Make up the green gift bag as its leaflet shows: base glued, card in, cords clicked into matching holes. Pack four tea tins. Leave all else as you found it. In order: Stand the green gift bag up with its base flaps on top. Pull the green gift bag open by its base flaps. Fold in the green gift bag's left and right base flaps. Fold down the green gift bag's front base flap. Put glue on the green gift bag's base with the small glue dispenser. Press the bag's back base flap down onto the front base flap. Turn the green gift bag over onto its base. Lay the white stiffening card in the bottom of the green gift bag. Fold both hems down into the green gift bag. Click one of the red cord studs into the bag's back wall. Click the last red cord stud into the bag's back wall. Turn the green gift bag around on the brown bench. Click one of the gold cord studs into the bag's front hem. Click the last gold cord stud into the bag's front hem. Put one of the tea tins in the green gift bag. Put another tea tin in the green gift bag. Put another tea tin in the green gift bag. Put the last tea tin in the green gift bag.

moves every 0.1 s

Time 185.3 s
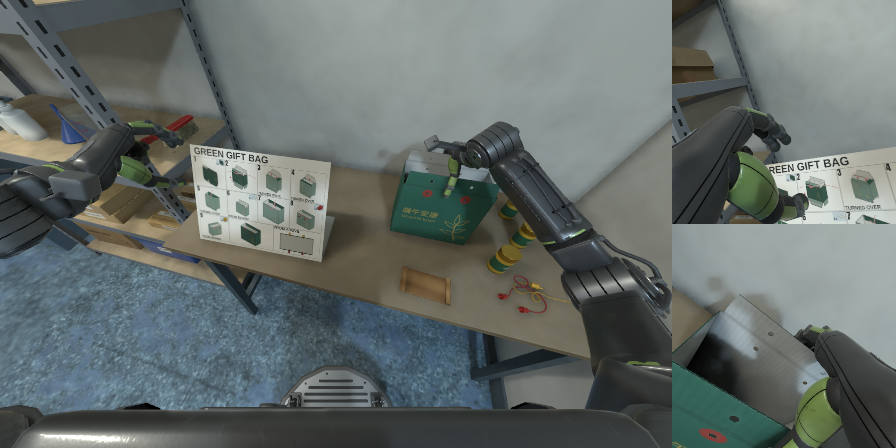C550 R582597383505598519525481595096t515470612i521623613m504623615r488623611l471619590e611583290 L430558341533570564517562423058t515490624i524417626m506417625r490459566l478461559e370543233 E500550

Rt500502501
hold
Rt500501500i501495504m500495505r499495505l496496504
Rm500491505r499489505l498494506
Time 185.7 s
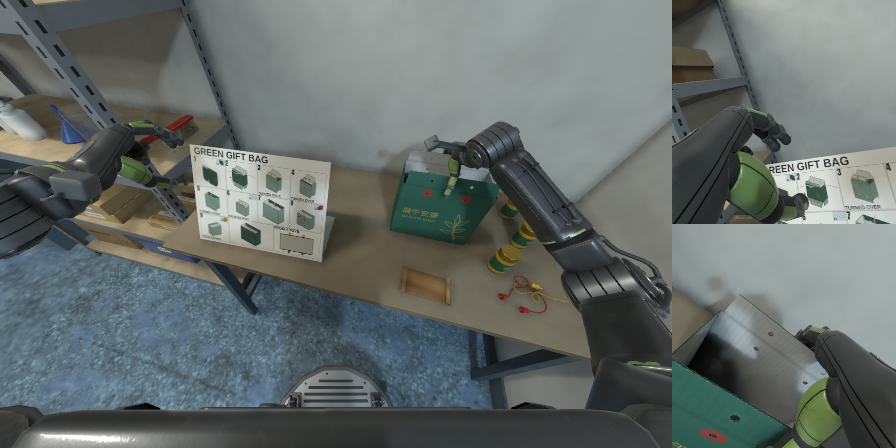C550 R582597383505598519525481595096t514470612i521622614m504621617r487621613l469617592e611583290 L430559341533570564517562423058t515490624i524417626m506417625r490459566l478461559e370543233 E500550

Rm500487504r498487505l497494505
R501501499t501501501i500497502m500486503r499486505l498489508
Ri500501500m499486502r498486504l499489508
Rt500501501i500499501m499486502r498486503l500489507
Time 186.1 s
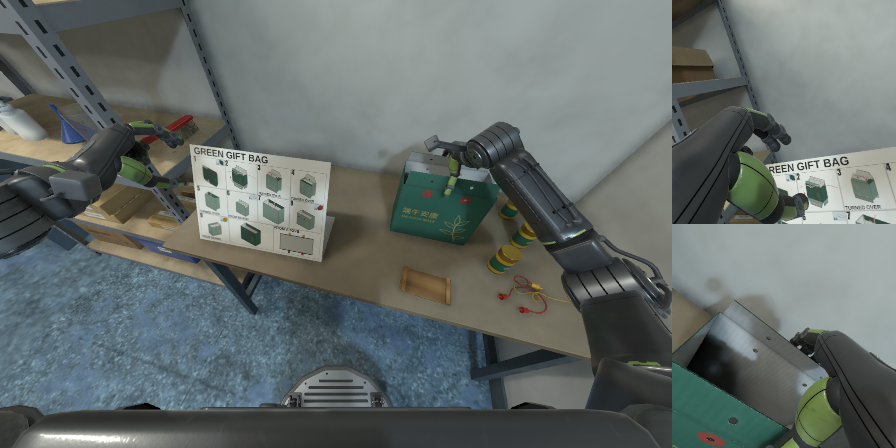C550 R582597384505598519525480595096t515470612i522620616m503607621r485606618l468604603e611583290 L430559341533570564517562423058t515490624i524417626m506417625r490459566l478461559e370543233 E500550

Rm499486501r498486503l501489506
Rm500487501r500486502l501488505
Rm500491501r502486501l502488505
hold
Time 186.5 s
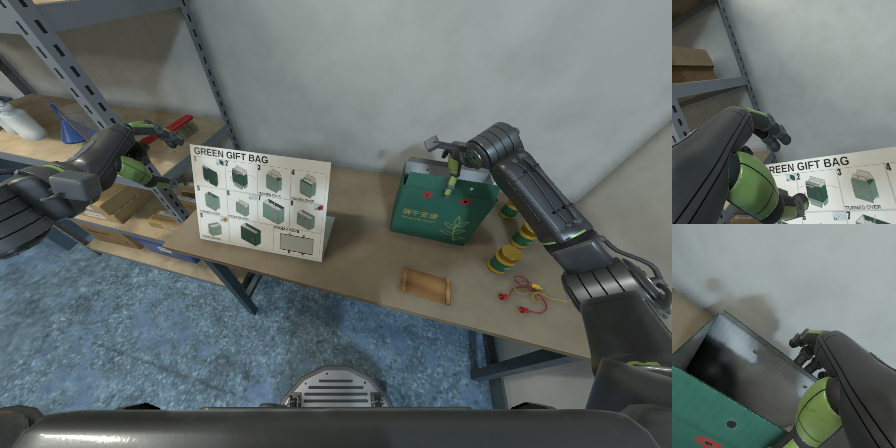C550 R582597384506598520525480595096t515469612i522618617m503597622r485594619l469590609e611583290 L430559341533570564517562423058t515490624i524417626m506417625r490459566l478461559e370543233 E500550

hold
Rr502491502l501503499
Rm500495500l500505498
Rm500493500r501493502
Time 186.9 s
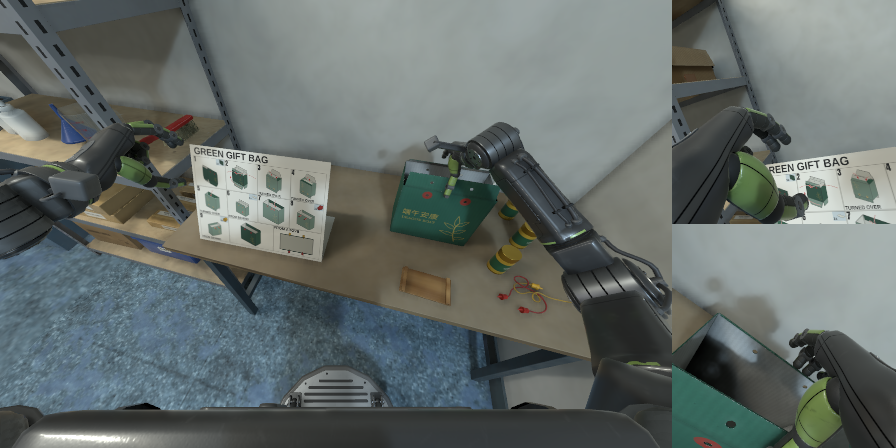C550 R582597383506598519525480595096t515469612i522618617m503594622r487591621l471591609e611583290 L430559341533570564517562423058t515490624i524417626m506417625r490459566l478461559e370543233 E500550

Ri500495503m501494503l500503499
Ri500486505m501495503r501489501l499504498
Ri500486505
Rt499503501i500486504m501495501l499502499
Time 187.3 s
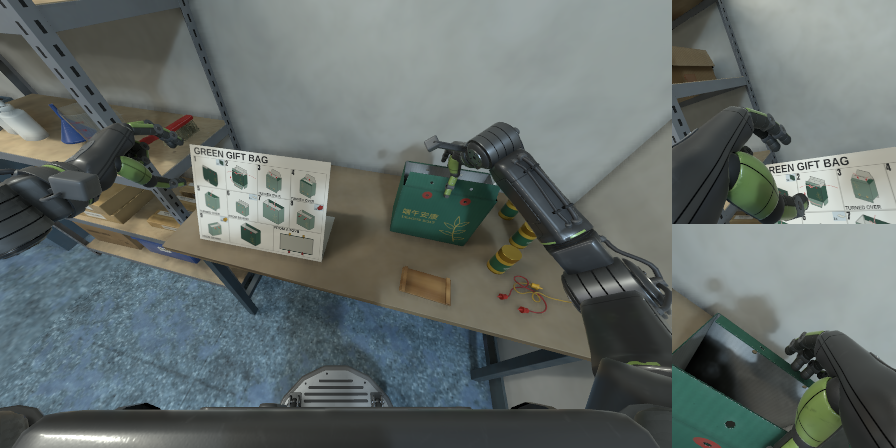C550 R582597384506598520525480595096t515469611i522605622m504592625r487587622l471592608e611583290 L430558341533570564517562423058t515490624i524417626m506417625r490459566l478461559e370543233 E500550

Rt500503502i500486503l499503499
Ri500486502
Ri500486501m500496500
Ri499488501l501500500
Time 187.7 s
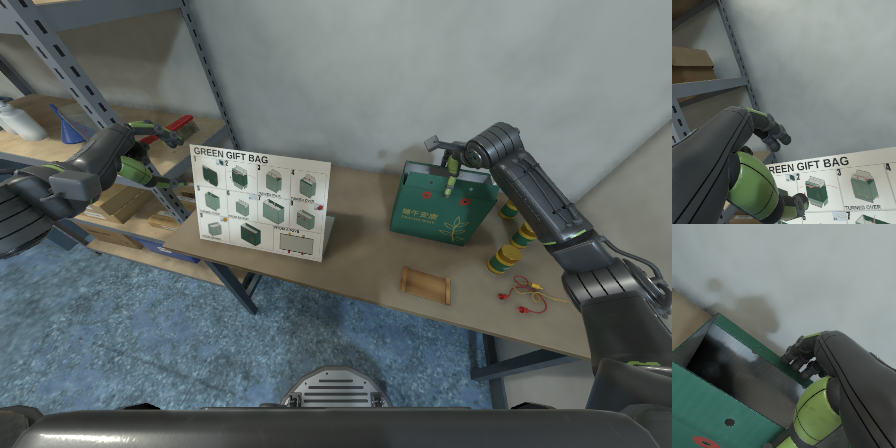C550 R582597384506598520525480595096t515469612i522590625m504591625r487585622l470595607e611583290 L430558341533570564517562423058t515490624i524417626m506417625r490459566l478461559e370543233 E500550

hold
hold
Ri500490500r500496500l500499500
Ri500489500m500491501r500500499
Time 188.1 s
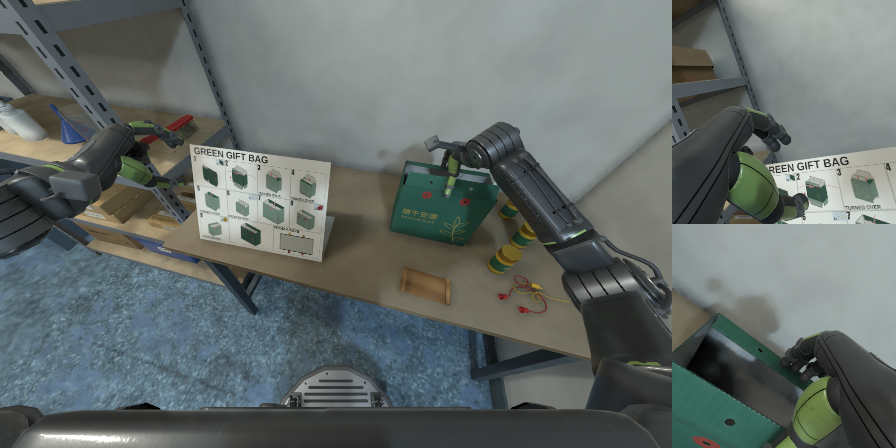C550 R582597384505598519525480595096t514469612i521586626m504588625r488581622l471593608e611583290 L430559341533570564517562423058t515490624i524417626m506417625r490459566l478461559e370543233 E500550

Ri500489499m500490500l499499500
Rm500492500l500495501
Ri500497500m500496500l501494501
Rt499502500i500501500l501494501
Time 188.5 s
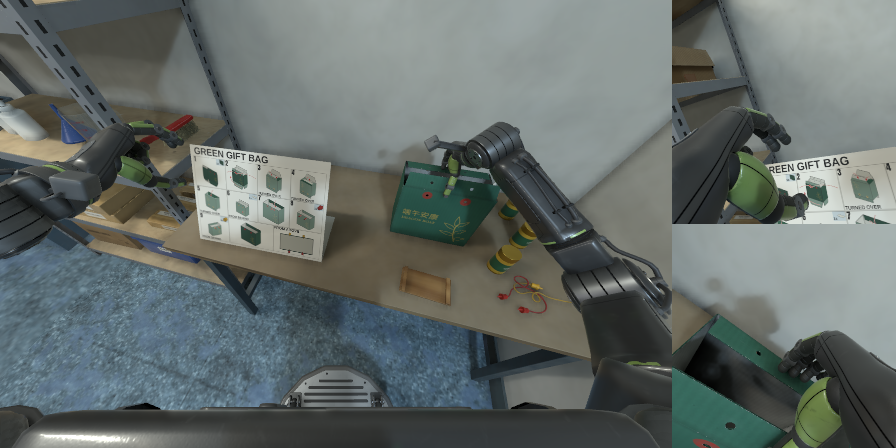C550 R582597384505598519525480595094t516471613i521579625m504582625r488582621l472588609e611583290 L430559341533570564517562423058t515490624i524417626m506417625r490459566l478461559e370543233 E500550

Rt498500500l501496501
Ri501502500r500500501
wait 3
Rm500498500
Rm500499500
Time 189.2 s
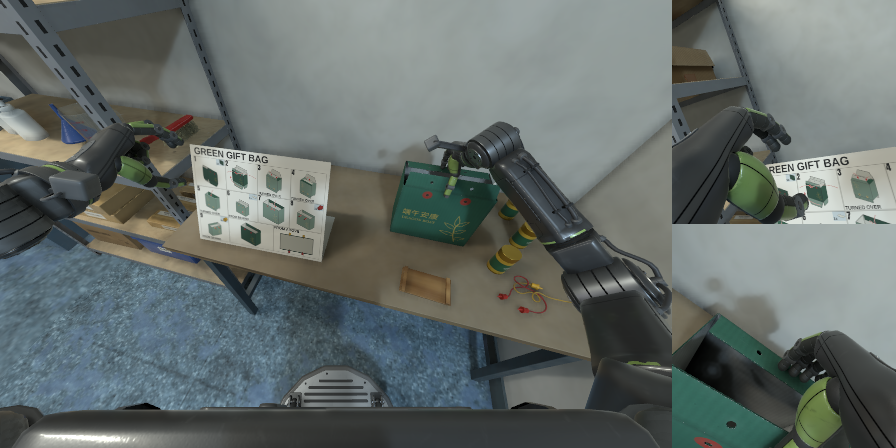C550 R582597384505598519525480595096t514471613i522581625m504583626r488582622l472585610e611583290 L430559341533570564517562423058t515490624i524417626m506417625r490459566l478461559e370543233 E500550

Rt500498499i500502500m500502500r500502500l500502500
R501502499t500496497i500504500m500504500r500504500
R502503500493500502500t500494495i500509500m500509500r500510500l500507499
R502504500486501504500t501494494i500529496m500532494r500529496l499527486
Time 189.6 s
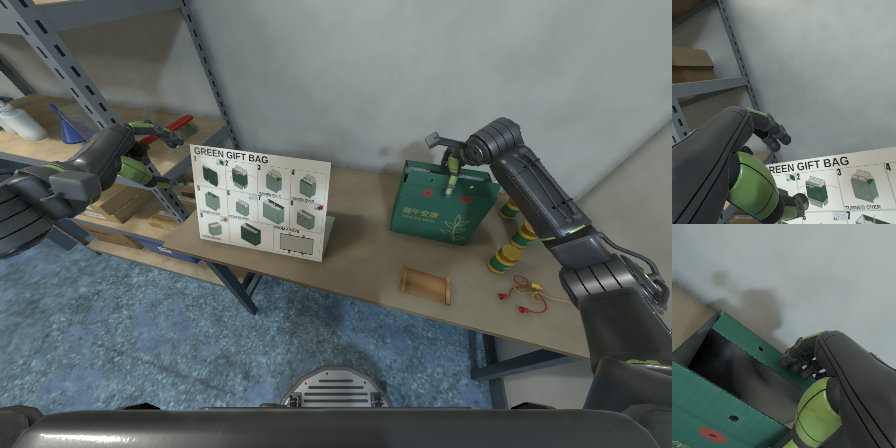C550 R582598384503599513525487596096t514466609i522588625m504591625r488590622l472590609e610582291 L430558341533570564517562423058t515490624i524417626m506417625r490459566l478461559e370543233 E500550

R501505500483501505500t502496495i499539487m500543485r500534490l498530482
R501505500482500505500t501498496i499529487m500538482r500528489l499523484
R502504500482500505500t500500499i499515490m500521486l500510492
R502503500484500504500i499505495m500499499r500506497l501504497
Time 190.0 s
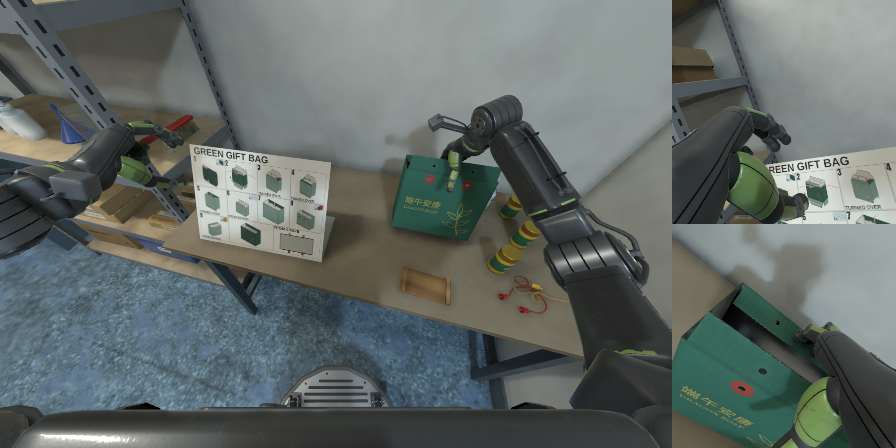C550 R582600383496599487526514596096t515463605i521625611m504634608r488623611l471618591e604577299 L430559341533570564517562423058t515490624i524417626m506417625r490459566l478461559e370543233 E500550

R502502502489500503500m500491505r500502499
R502502504493500502500t500500501i500499500m500491506
R503503506t500503504i500497503m500489507
R503501508t500505506m500491505
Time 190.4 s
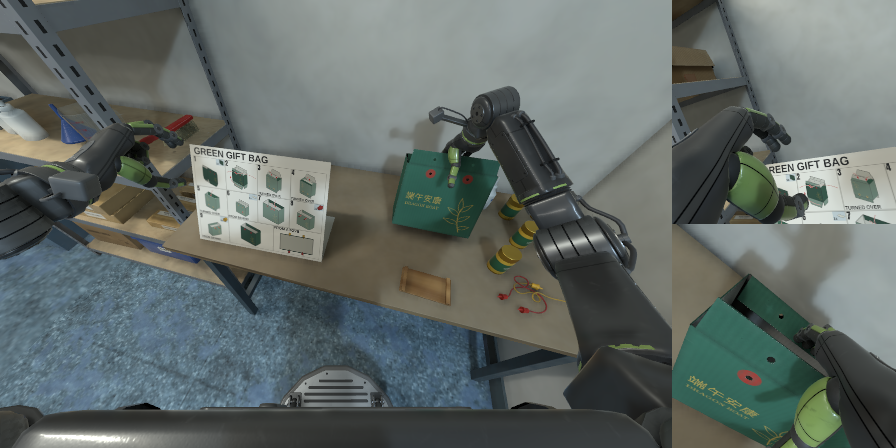C550 R583600385494598479525522594096t515465608i521624612m504625613r488624611l472618592e600574303 L430559341533570564517562423058t515490624i524417626m506417625r490459566l478461559e370543233 E500550

R502500505t500507506m500491505
hold
hold
Rm501499500
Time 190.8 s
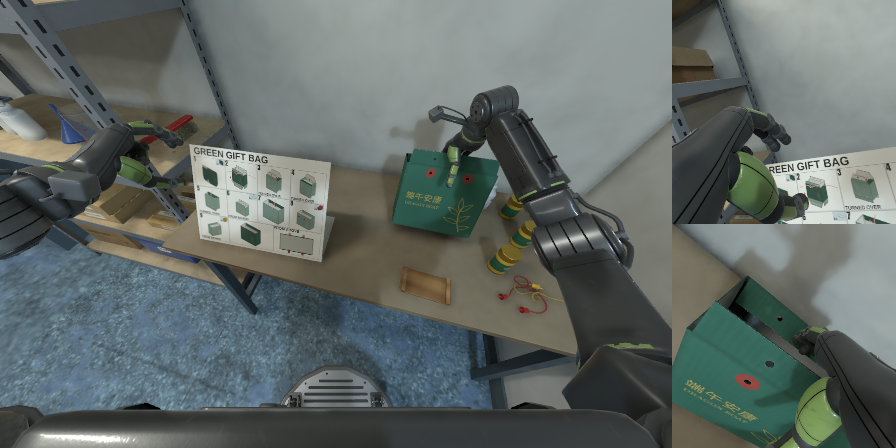C550 R583600386494597479525522594096t515471613i521623613m504618617r488624611l472618592e599573304 L430558341533570564517562423058t515490624i524417626m506417625r490459566l478461559e370543233 E500550

Rm501501499
Ri502495504m500495505r499495505l496497503
Ri501493505m500493505r499489506l499492507
Ri501487506r498487506l497492507
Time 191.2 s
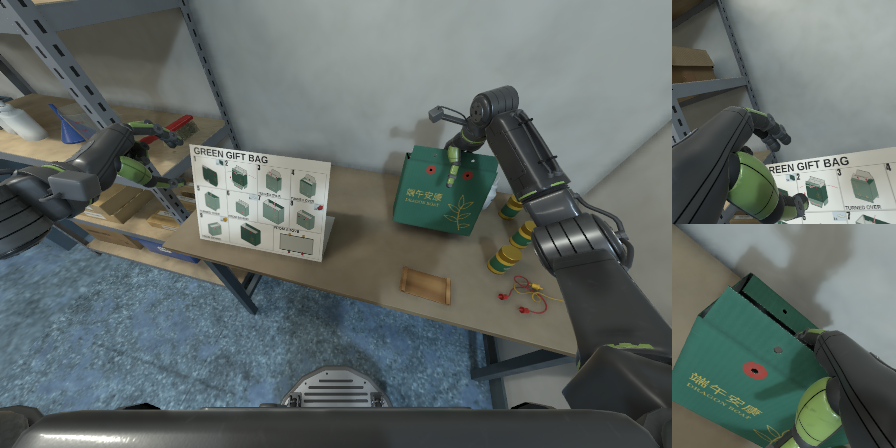C550 R583600386494597478525522594096t515471613i522618617m504613621r487616616l470612597e599573304 L430558341533570564517562423058t515490624i524417626m506417625r490459566l478461559e370543232 E500550

Ri501487505m500496501r499486505l498489508
Ri500486505r500486504l498489507
Ri500486504r501486503l500489506
Ri499486503r501486502l502489505
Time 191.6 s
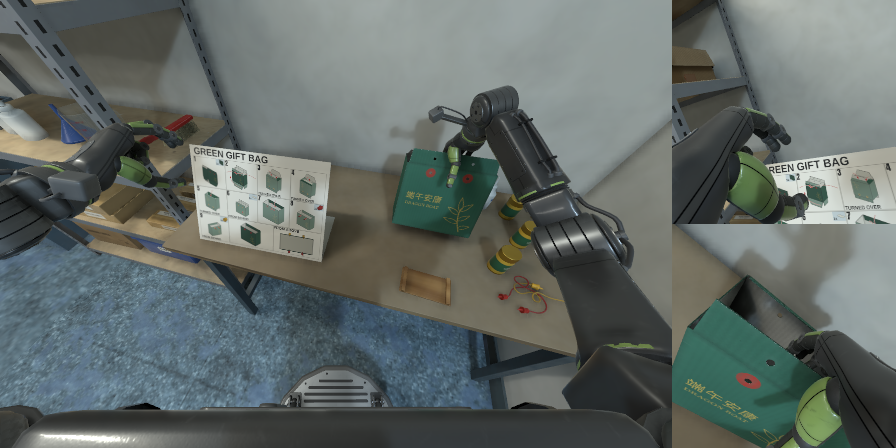C550 R583600386494597478525523594096t515471613i522600623m504611621r487599620l468599605e599573304 L430558341533570564517562423058t515490624i524417626m506417625r490459566l478461559e370543232 E500550

Ri499486502r501486501l502492503
Ri499487501r501487501l502491503
Ri500488501r501488501l502493502
Ri500491501l502494501
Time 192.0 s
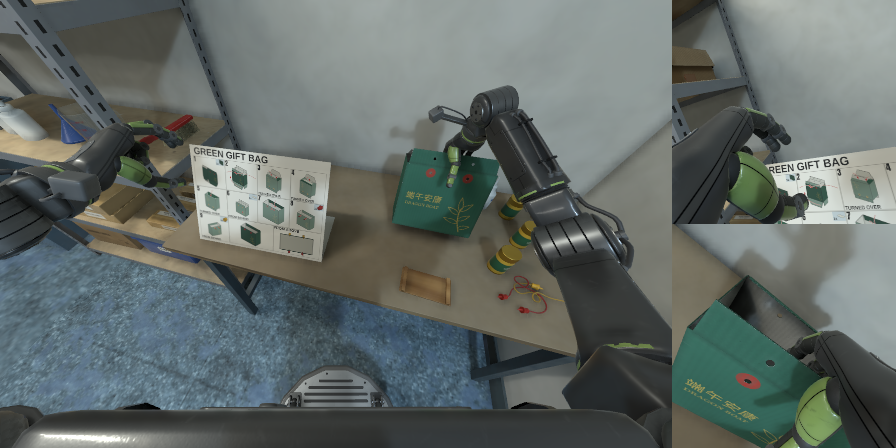C550 R583600386494597478525523594096t515471613i521584625m504611621r488583622l471588609e599573304 L430558341533570564517562423058t515490624i524417626m506417625r490459566l478461559e370543232 E500550

Rr500496500l501496501
Rl501496500
Rm500492504
Rm500487502l500498500
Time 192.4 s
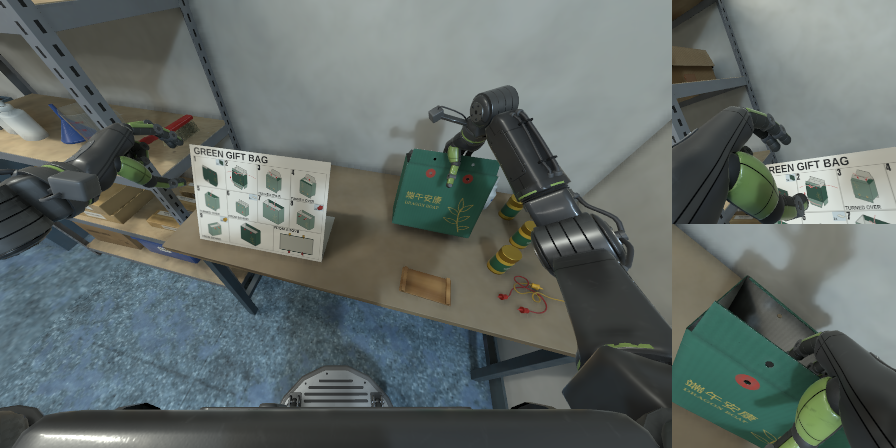C550 R583600386494597478525523594096t515471613i521580626m504607623r488581622l473584609e599573304 L430558341533570564517562423058t515490624i524417626m506417625r490459566l478461559e370543232 E500550

Rm500486501l500499500
Rm500486501
Rm500489501
Rm500490501
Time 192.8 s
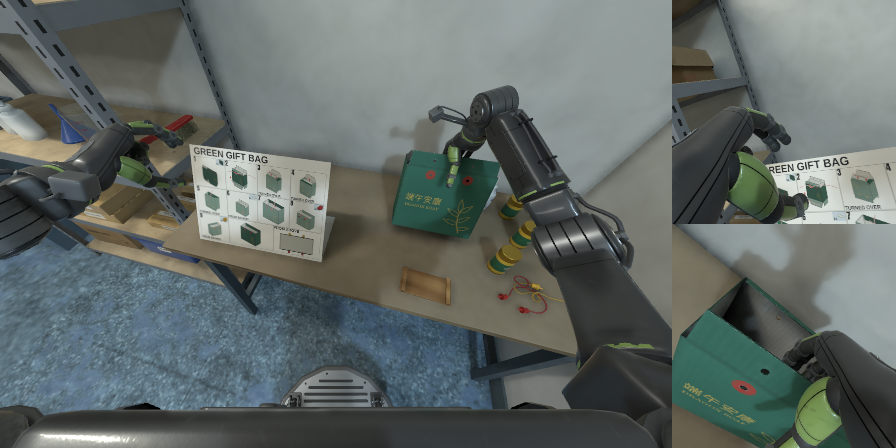C550 R583600386494597478525522594096t515471613i521580626m504590625r488581622l473583609e599573304 L430558341533570564517562423058t515490624i524417626m506417625r490459566l478461559e370543232 E500550

Rm500490501
Rm500492501
hold
hold
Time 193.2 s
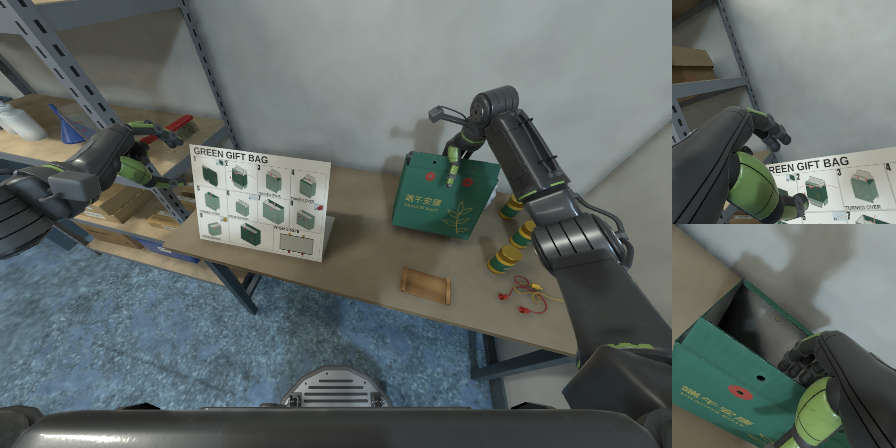C550 R583600386494597478525523594094t515471613i521580626m504581626r488581622l473583609e599573304 L430558341533570564517562423058t515490624i524417626m506417625r490459566l478461559e370543232 E500550

hold
R502500503
R503502506
R502503507
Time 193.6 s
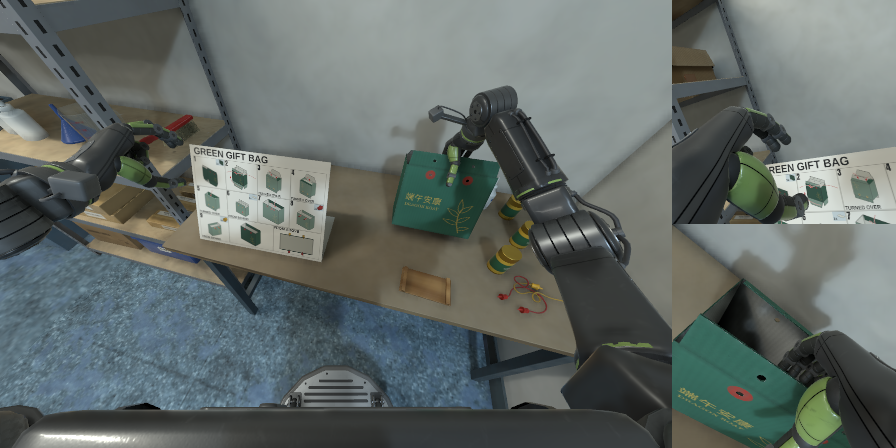C550 R584601388494597478525523594094t515471613i521580626m504580626r488581622l473583609e598573305 L430558341533570564517562423058t515490624i524417626m506417625r490459566l478461559e370543232 E500550

R502504506
R502505505
R502505503
R501501501
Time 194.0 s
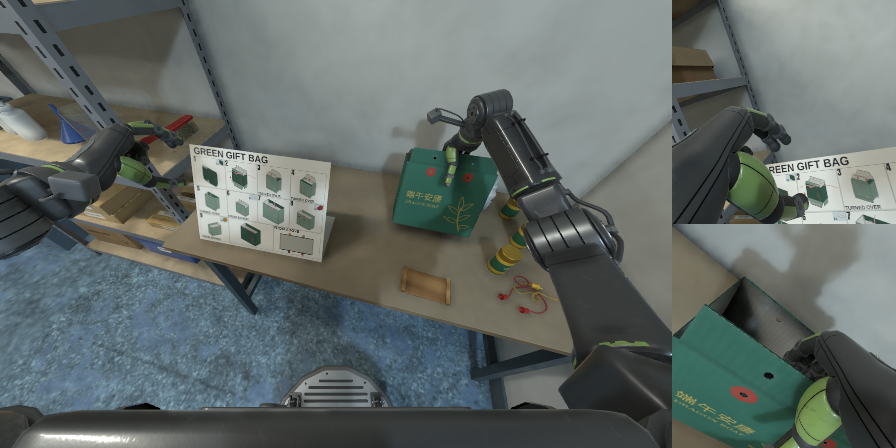C550 R584604390494597478525523594094t515471613i521580626m504580626r488581622l473583609e596572306 L430559341533570564517562423058t515490624i524417626m506417625r490459566l478461559e370543232 E500550

R501494500
R501485500
R500480499
R500478497501499500500
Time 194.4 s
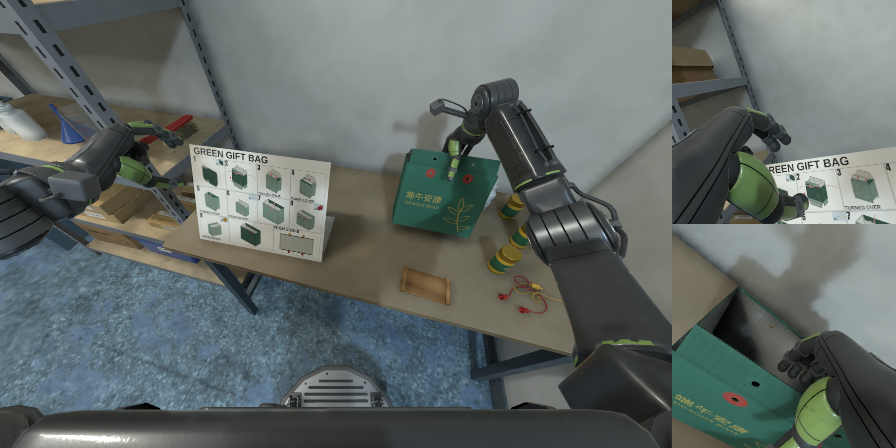C550 R584597391494597478525522594094t515471613i521580626m504580626r488581622l473583609e595570307 L430558341533570564517562423058t515490624i524417626m506417625r490459566l478461559e370543232 E500550

R499478495503499499500
R499481490507500498500
R497485484510500497500
R497486480512500497500
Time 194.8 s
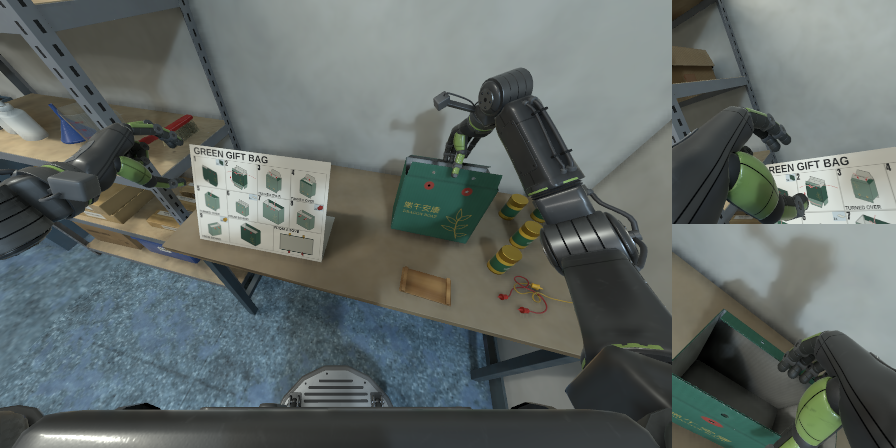C550 R583590386498600491525510596094t515471613i521580626m504580626r488581622l473583609e601571303 L430558341533570564517562423058t515490624i524417626m506417625r490459566l478461559e370543232 E500550

R496487481512500497500
R498492489507500499500
R499497496502500500500
hold
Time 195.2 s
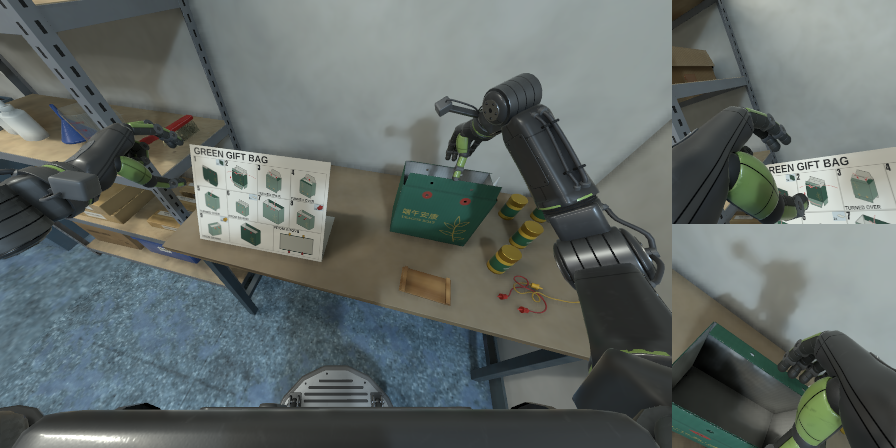C550 R582587383500600500525500597094t515471613i521580626m504580626r488581622l473583609e606575298 L430558341533570564517562423058t515490624i524417626m506417625r490459566l478461559e370543233 E500550

hold
hold
Rt491501501i500509500m500509500r500509500l502499501
R501499499t489509506
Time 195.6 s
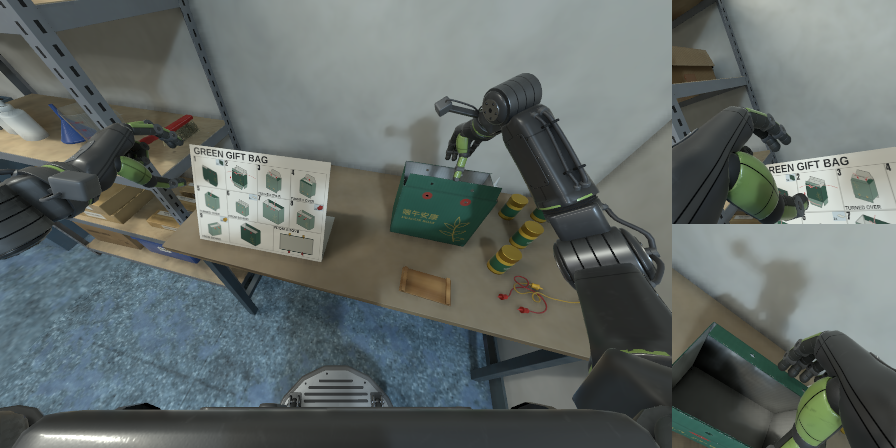C550 R582587383500600500525500597096t510472614i521584626m504585626r488585622l474583610e606575298 L430558341533570564517562423058t515490624i524417626m506417625r490459566l478461559e370543233 E500550

Rt491519509r500508500
Rt489518506l500502500
Rt493517504l499504500
Rt496515502
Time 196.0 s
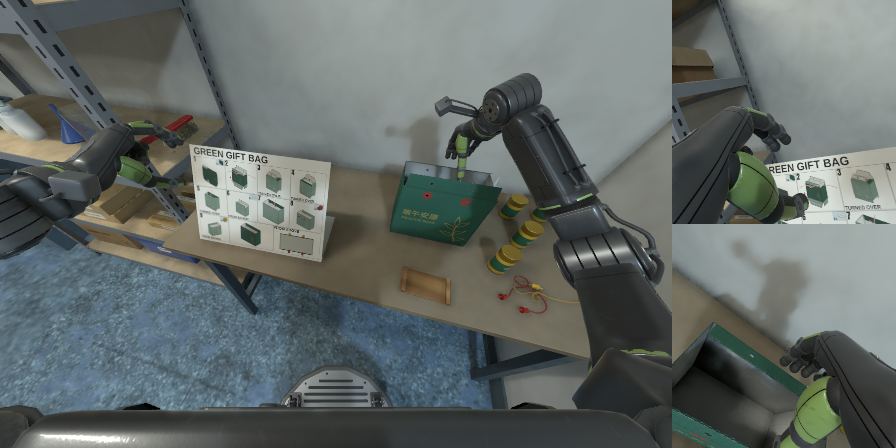C550 R582587383500600500525500597081t498493622i521589626m504589626r488590622l474586610e606575298 L430558341533570564517562423058t515490624i524417626m506417625r490459566l478461559e370543233 E500550

Rt501513501l499504499
Rt502511501l499506498
Rt501506500
Rl499503499
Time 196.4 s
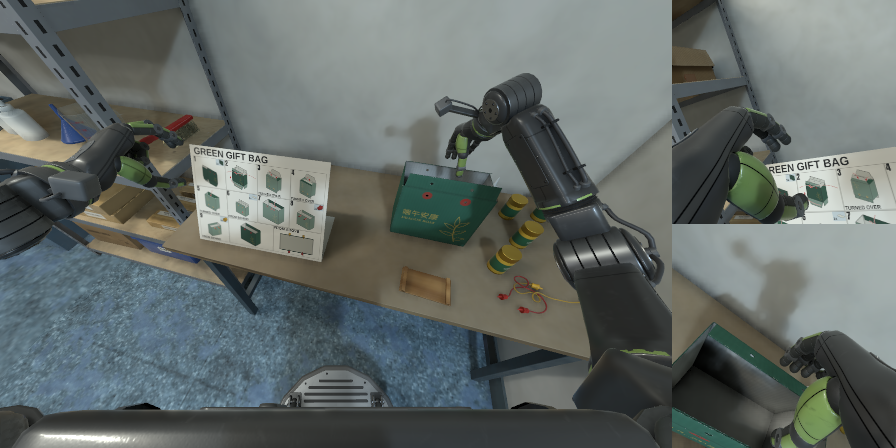C550 R582587383500600500525500597068t500506623i521589626m504589626r488590622l473592608e606575298 L430558341533570564517562423058t515490624i524417626m506417625r490459566l478461559e370543233 E500550

hold
hold
R500492499t515491502i500508500m500507500r500507500l500506498
R500487499t514480500i500513500m500519499r500518499l500515493
R500491499498500501500t512474495i500524493m500527493r500527492l499524485
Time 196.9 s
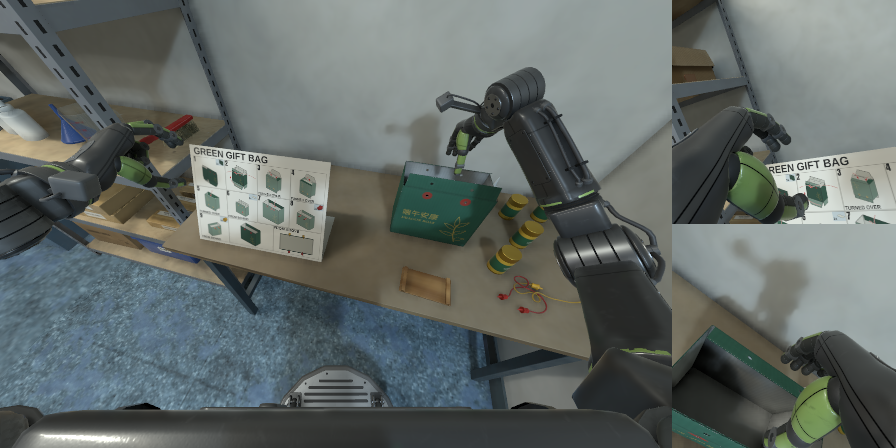C550 R582584383500600500525500597084t510498624i521597626m504597626r487597622l472598606e606573299 L430558341533570564517562423058t515490624i524417626m506417625r490459566l478461559e370543233 E500550

R501499499497500501500t505472488i500532482m500534482r500531485l497527478
R501502499496500501500t504475484i500526483m500524484
R500503498496500501500t505483487i500515488
R500504498496500501500t500492492i500506493r500506495l499504495
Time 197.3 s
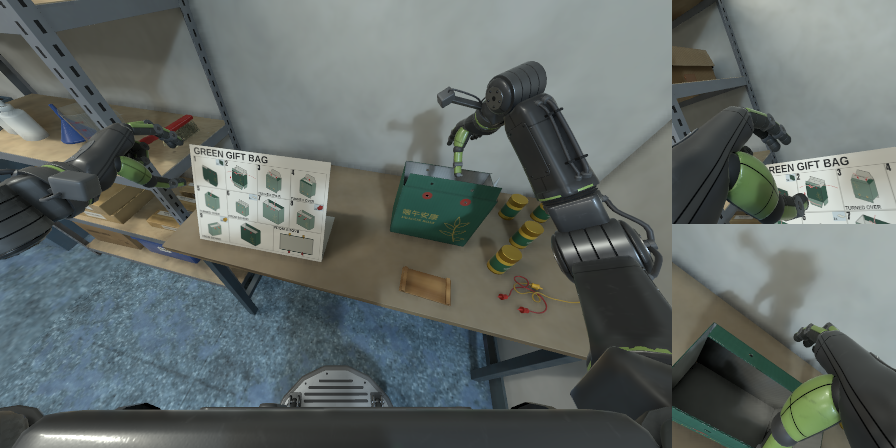C550 R582585383498600494525506597096t517466609i521628609m504629609r487628608l470623586e604572300 L430558341533570564517562423058t515490624i524417626m506417625r490459566l478461559e370543233 E500550

R501504498496500501500
R501503499496500501500i500501498
R500503499496500501500t498500499
R500503499496500501500t500500499
